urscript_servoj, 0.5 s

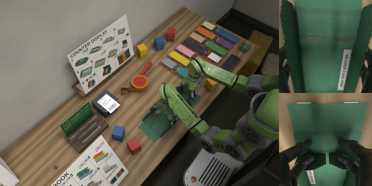R joints -10 -19 53 60 156 110 -20, 460 -80 26, 2 22 -98, -100 9 0, 50, tips 18 -33 146, 18 33 147, -18 33 147, -18 -33 147. L joints -11 2 18 84 48 -132 -126, 477 119 41, -1 0 -100, 100 -9 -1, 126, tips 19 79 143, 18 -77 144, -18 -78 144, -18 79 143. Torso joints 779. Base. Camera 170 701 1272, 35 -42 -84, -78 -63 -1
servoj([-0.1678, -0.3232, 0.9234, 1.0395, 2.7280, 1.9270, -0.3553]) # right
rq_move(154) # right
set_thumb([0.018, -0.033, 0.146]) # right
set_index([0.018, 0.033, 0.147]) # right
set_middle([-0.018, 0.033, 0.147]) # right
set_ring([-0.018, -0.033, 0.147]) # right
servoj([-0.1969, 0.0375, 0.3207, 1.4623, 0.8425, -2.3019, -2.1937]) # left
rq_move(0) # left
set_thumb([0.019, 0.079, 0.143]) # left
set_index([0.018, -0.077, 0.144]) # left
set_middle([-0.018, -0.078, 0.144]) # left
set_ring([-0.018, 0.079, 0.143]) # left
set_torso([0.779])
set_base([0.000, 0.000, 0.0000])

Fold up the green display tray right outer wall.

servoj([-0.0757, -0.2301, 0.9386, 0.9436, 2.6469, 1.9941, -0.5247]) # right
rq_move(153) # right
set_middle([-0.018, 0.032, 0.147]) # right
set_ring([-0.018, -0.033, 0.146]) # right
servoj([-0.1969, 0.1041, 0.3104, 1.3961, 0.8329, -2.2607, -2.1552]) # left
rq_move(2) # left
set_thumb([0.018, 0.071, 0.147]) # left
set_index([0.018, -0.064, 0.149]) # left
set_middle([-0.018, -0.065, 0.149]) # left
set_ring([-0.018, 0.066, 0.148]) # left
